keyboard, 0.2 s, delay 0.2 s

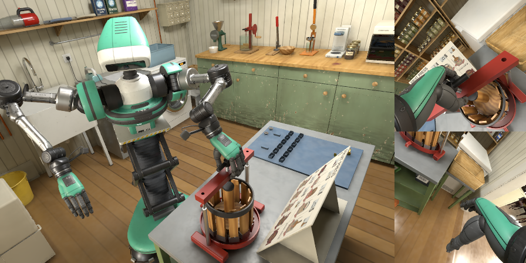R -516 672 666, 0 100 0, 66 0 -75, 96, tips 15 -12 123, 21 105 125, 4 106 125, -12 107 122, -28 104 102. L 49 536 626, 1 100 3, -74 -1 68, 30, tips 15 -23 124, 21 -68 125, 4 -68 125, -13 -68 122, -28 -66 109. Base. Camera 808, -5 50 86, 99 10 0

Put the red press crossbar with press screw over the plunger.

L> d1 f3 x15
